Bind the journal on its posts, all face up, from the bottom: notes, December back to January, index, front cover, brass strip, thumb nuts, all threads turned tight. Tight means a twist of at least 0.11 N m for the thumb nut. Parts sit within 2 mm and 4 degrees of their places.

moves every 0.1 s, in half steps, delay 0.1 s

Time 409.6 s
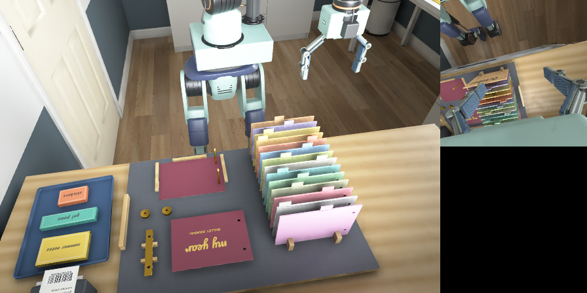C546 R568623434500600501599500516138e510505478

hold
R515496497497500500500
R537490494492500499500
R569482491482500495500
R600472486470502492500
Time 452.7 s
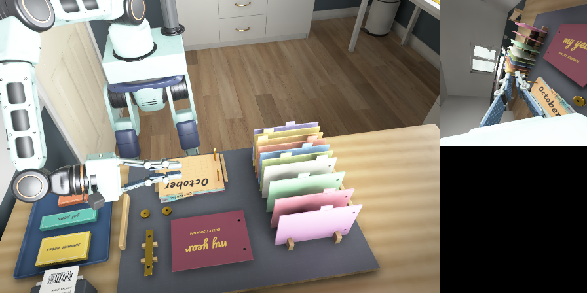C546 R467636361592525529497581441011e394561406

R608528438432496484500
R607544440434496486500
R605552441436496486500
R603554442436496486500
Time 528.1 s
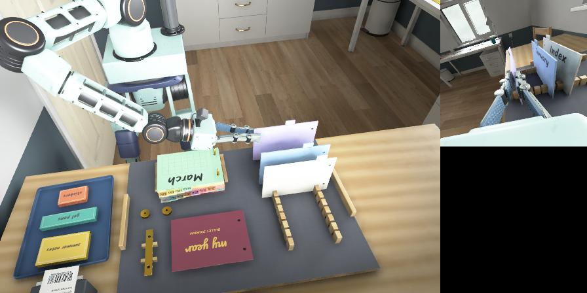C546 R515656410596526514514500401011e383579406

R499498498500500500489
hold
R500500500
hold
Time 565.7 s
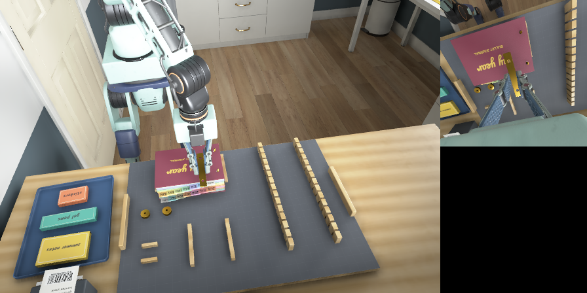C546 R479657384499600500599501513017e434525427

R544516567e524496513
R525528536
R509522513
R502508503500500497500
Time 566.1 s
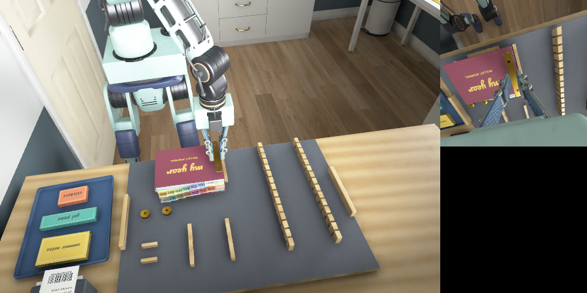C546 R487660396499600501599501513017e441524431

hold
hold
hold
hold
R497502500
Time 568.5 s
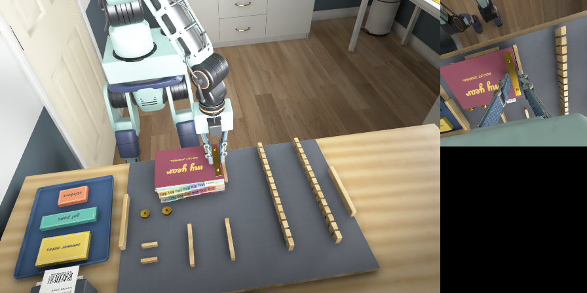C546 R487664397499600502599501513024e442526429

hold
R500492500
R500480500497498500511
R499464498497468500500
R494454495498426501512
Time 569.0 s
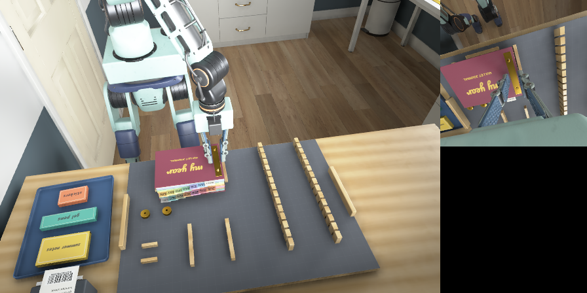C546 R487662397499600501599500513025e441525430

R477462477500402500500
R457482459500396500500
R446498448500396500500
R443502443501394502500
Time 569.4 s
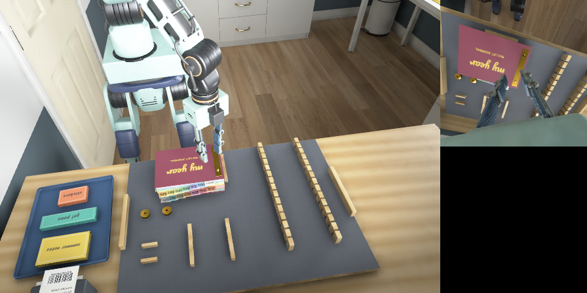C546 R482654392500600500572501570037e431523429

R444502444501394502500e427532463
R442504445500394500500e424534465
R442504445500396500500e430534471
R444502444498394501503e436538474
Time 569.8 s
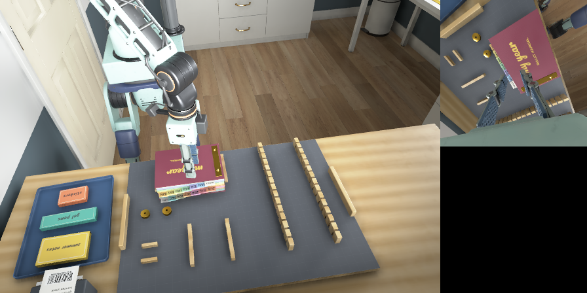C546 R470655380500600500501500600037e416529422

R445508446498396501500
R446516448501396502500
R455534456501394502500
R469554470500396500500
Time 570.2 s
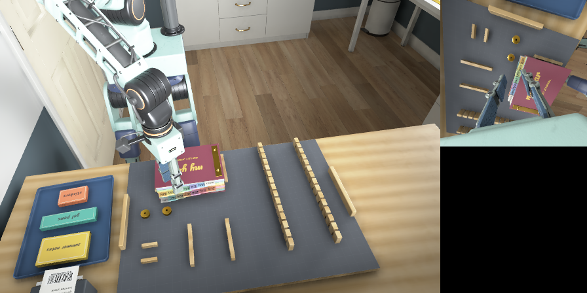C546 R458657368499600501430499571040e402539416

R481564484498394501500
R491562491497396500500e474562474
R497548495499426498500
R496534498500468500500
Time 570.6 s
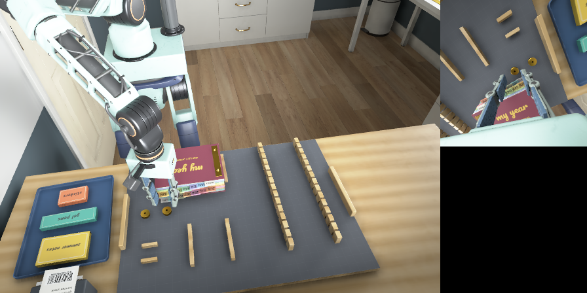C546 R453669364499600500400499501040e395552410

R499518498498494501500
hold
hold
hold
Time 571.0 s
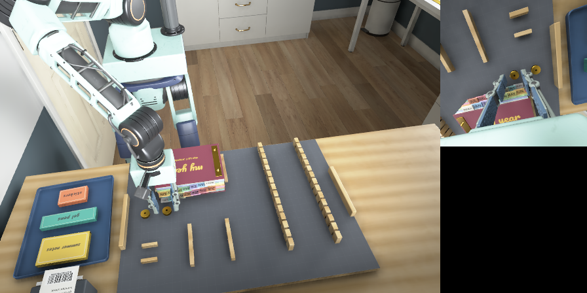C546 R453674363499600500401499487040e395556408

R498512504502500499495
R496524508502500499493
R496526505
R500516503
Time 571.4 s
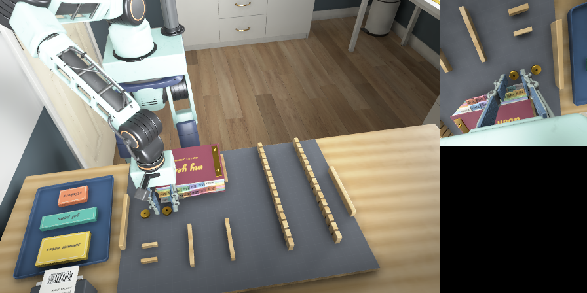C546 R452676364500600501401500487033e394557408

R500508500
hold
hold
R501500502500500500467
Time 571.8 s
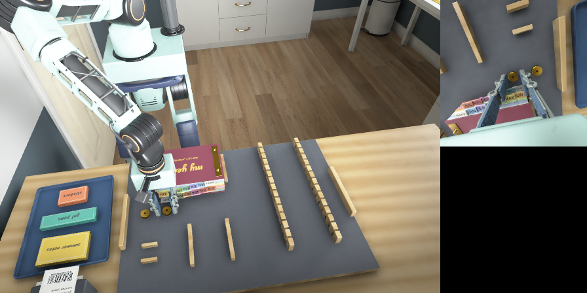C546 R452679364500600501401500487033e394558407

hold
hold
hold
hold
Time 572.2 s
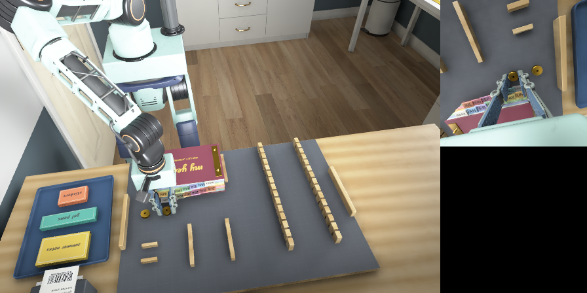C546 R452679365500600501401500487024e395558407

hold
R500476500
R501446502500496500500
R505414504500472500500
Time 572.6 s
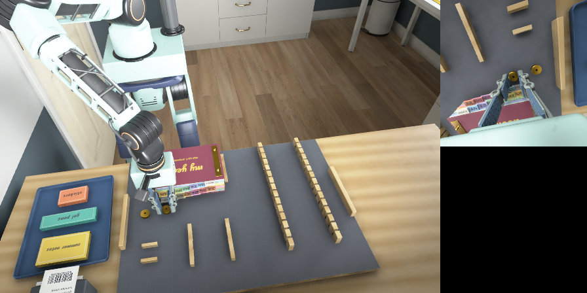C546 R452675365500600501401500486024e394557408

R509400513500446500500e478460528
R530414540502432499500e486468522
R552446566503430500500e502474513
R570474585501428502500e520482503
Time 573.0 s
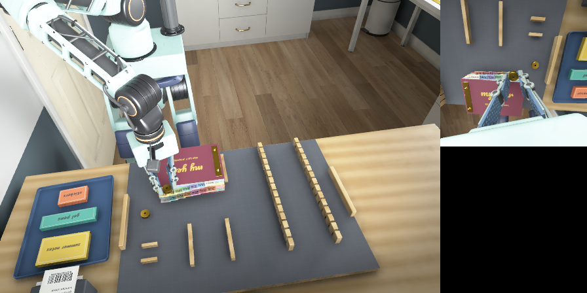C546 R456657370500600501414501450024e391548413

R576492594500428500500e527492496
R575500596502430499500e530500491
R574502595502432499500e537504486
R574502595502432499500e543506485
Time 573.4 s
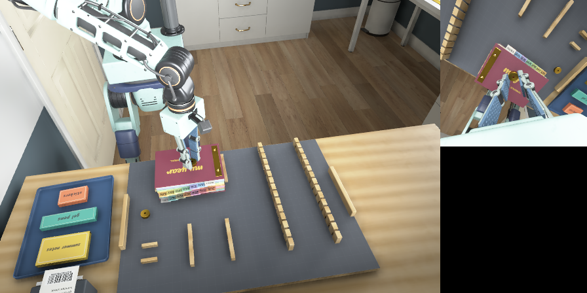C546 R472655390500600500451500413024e396545413

R570502590502434499500e547510484
R549514563502460499500
R527524535502486499500
R512518514
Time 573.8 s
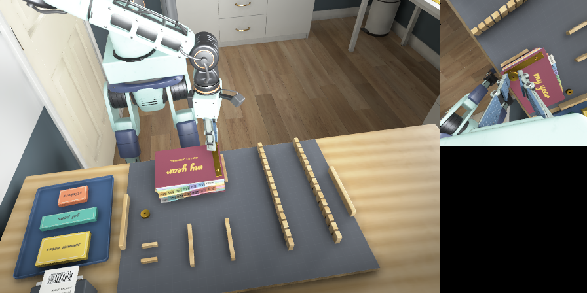C546 R485657406500600500487500401024e406547410

hold
R500500500
hold
hold
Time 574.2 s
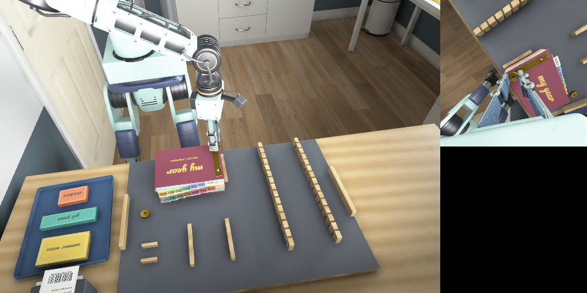C546 R486659407500600501487501401024e408548409

R499504498
R496508498498500501500
R495510496
R496508498498500501500
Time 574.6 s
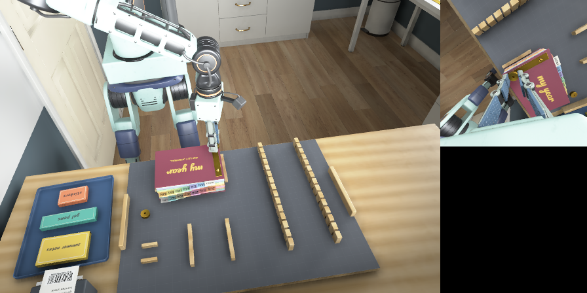C546 R485660407500600500487500401024e408548409

R498506501
R500504500
R500504500
R500506500
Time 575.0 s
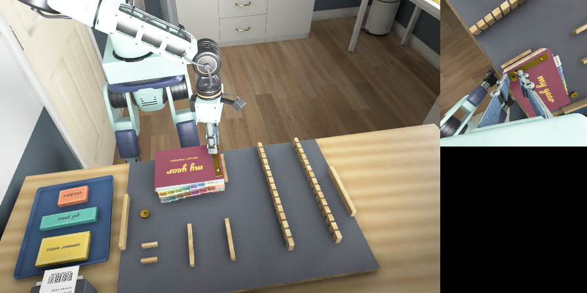C546 R485661407499600500487500401024e409549409

R500506500
hold
hold
R500502500500550500500
R500502500500598500500e515476511
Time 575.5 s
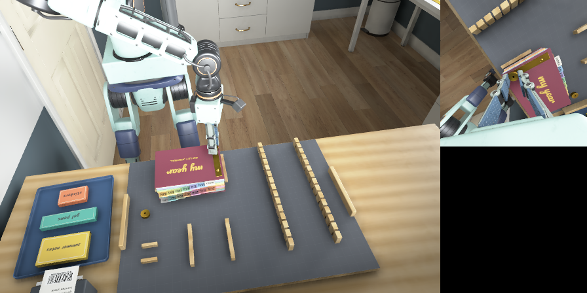C546 R485662407499600500487500401024e409549408

R500502500500618500500
R499502498499620498500
R499502498498618501500e523468518
R499502498498618501500
